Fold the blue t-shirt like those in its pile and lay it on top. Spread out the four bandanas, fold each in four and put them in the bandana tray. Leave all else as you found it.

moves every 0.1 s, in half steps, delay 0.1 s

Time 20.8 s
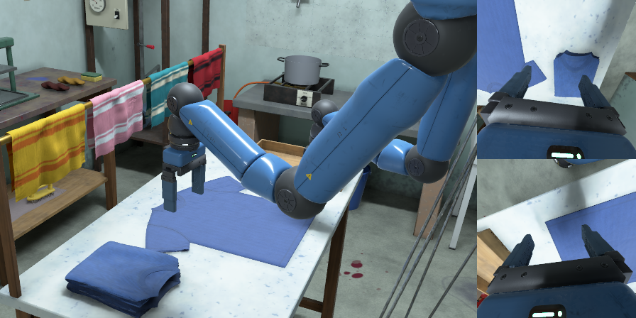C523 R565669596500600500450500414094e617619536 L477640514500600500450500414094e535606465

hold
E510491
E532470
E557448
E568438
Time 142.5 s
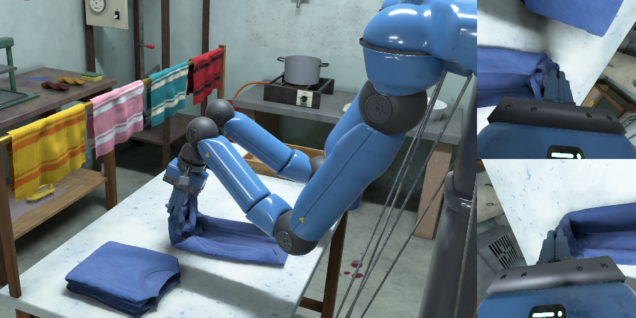C523 R477662581469595508591532475006e565646574 L468663544469595509409467524004e540646494

R541462489505500515500 L539464490503500516500
R541464489505500515500 L541464489505500515500
R541464489505500515500 L541466489505500515500
R539468490502500514500 L537470490503500516500
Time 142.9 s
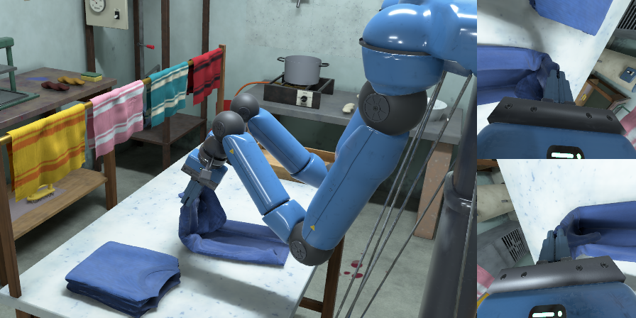C523 R486654579457590512587544477006e574650572 L477655542457590512413456523004e548649491

R535474491502500512500 L533474492502500514500
R525482494503500510500 L523482495503500510500
R516488497502500508500 L515488495502500506500
R508494498 L508494498
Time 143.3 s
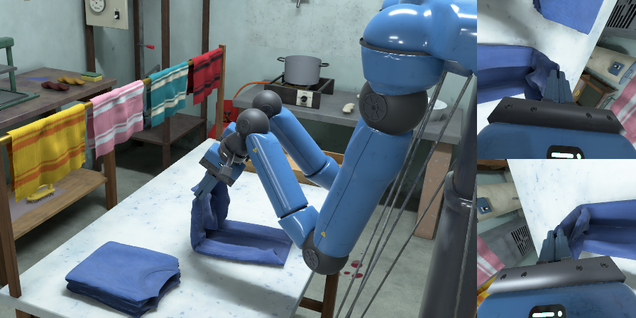C523 R494648577449585513582553478006e583652571 L484649540449585514418447522004e554652487

R502498499
hold
hold
L500500500501500502500
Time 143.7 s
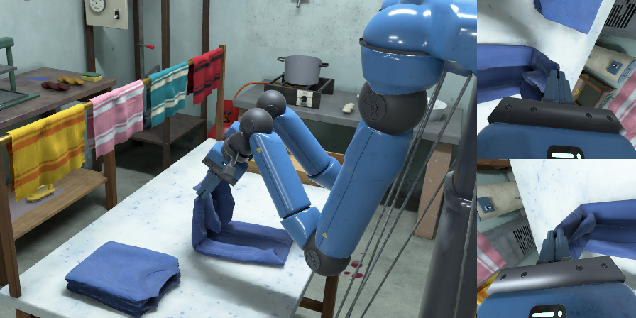C523 R495647577447584514581555478006e584653571 L485648540448584514419446522004e555652487

hold
hold
hold
hold
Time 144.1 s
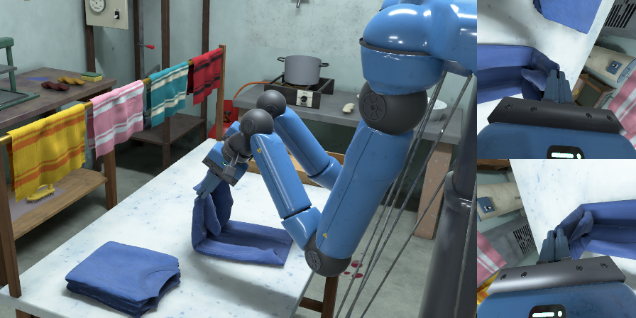C523 R495647577447584514581555478006e584653571 L485648540447584514419446522004e555652487

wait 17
R498500501
R497500503 L497498503 B498501501
R495498506 L495498506 B497502500
R495498506 L495500506 B496502500
R494500506 L494500506 B495503500
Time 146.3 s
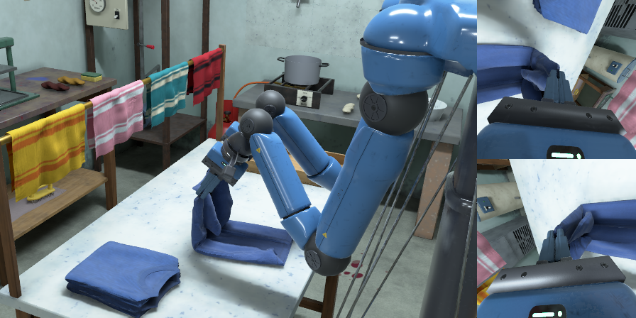C523 R494647577447584514581554478006e584653571 L485648540447584514419446522004e555652487

R490500509 L490498509 B493504500
R491498511 L489498512 B493504499
R489498512 L487498512 B492504499
R486500515 L486498515 B491505500
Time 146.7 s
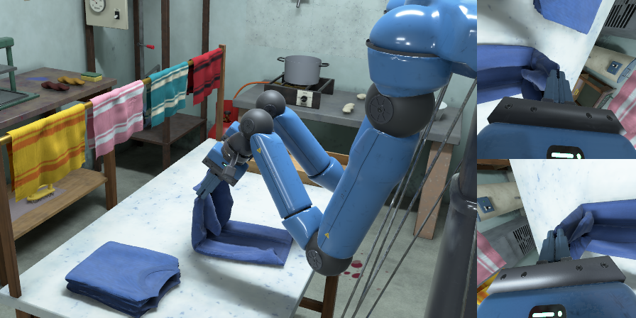C523 R494647577447584514581554478006e584652569 L485648540448584514419446522004e556651486

R484500516 L486500515 B490505500
R484498516 L484498516 B489506499
R483498518 L483498518500498500500 B488507499
R483498518 L483498518 B488507500
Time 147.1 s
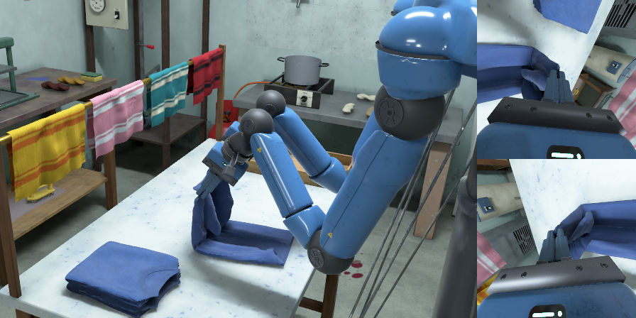C523 R494647577447584514581554478006e585651566 L485648540448584514419446522004e557650485

R481498519 L481500519 B487507500
R480500521 L480500521 B487507499
R480500521 L480498521 B487507499
R480498523 L481498521 B486507499
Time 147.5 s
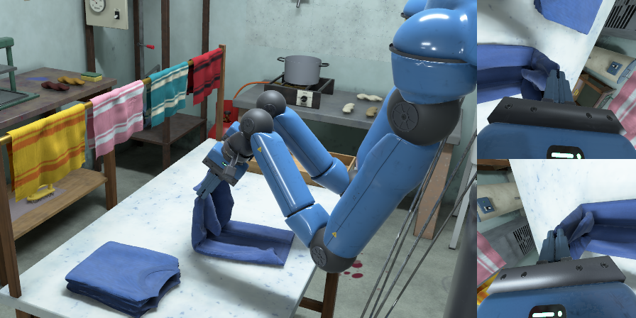C523 R495647577447584514581554478006e586650563 L485648540448584514419446522004e558647484

R478498522 L480498521 B485508499
R478498522 L480498521 B486508499
R480500521 L478498522 B486508499
R480500521 L478500522 B486508500
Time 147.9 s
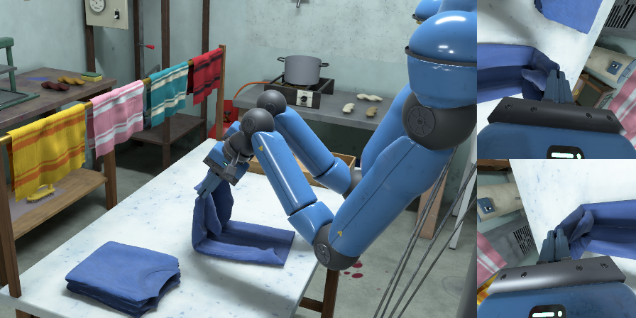C523 R495647577447584514581554478006e587649560 L485648540448584514419446522004e559645483

R478498524500498500500 L478500524 B486508500
R480498521 L480500523 B486508499
R480500521 L482498521 B486507499
R482500521 L482498521 B486507499
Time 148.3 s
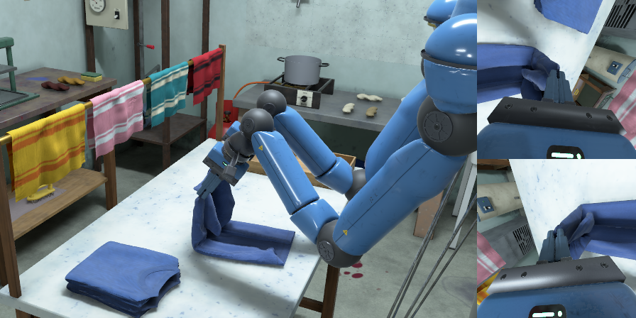C523 R495647577448584514581554478006e588647557 L485648540448584514419446522004e560643482

R482498521 L482498521 B487507499
R481498519 L483500518 B488507500
R483500518 L482498516 B489506500
R483500518 L482500516 B489506499
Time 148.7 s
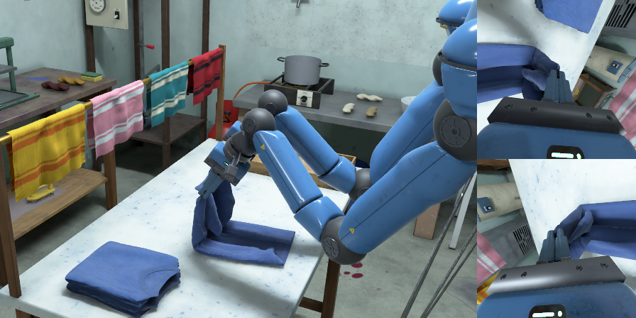C523 R496647577447584514581554478006e589645554 L486648540448584514419446522004e562640481

R484498516 L484498516 B490506499
R487498513 L488498515501498502500 B491505500
R489498512 L489500512 B492504500
R489500512 L489500512 B493504500
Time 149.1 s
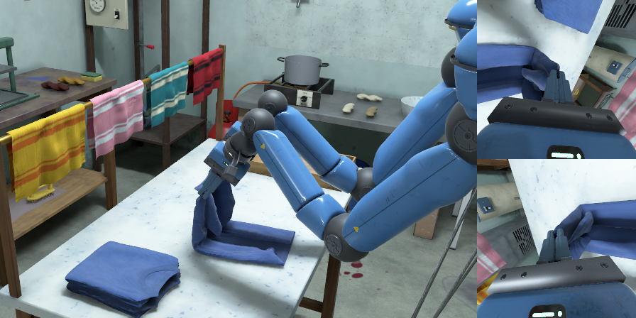C523 R496647577448584514581554478006e590644552 L486648540447584514419446522004e563638479

R491500511 L490500509 B494504499
R492500507 L492498507 B495503499
R493500504 L494498506 B496502500
R496498506 L497498505 B497501500
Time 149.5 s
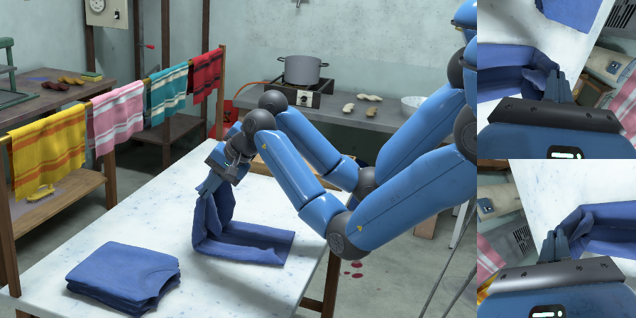C523 R496647577448584514581554478006e591643551 L486648540447584514419445522004e564636479

L499500504 B498501500
hold
hold
hold
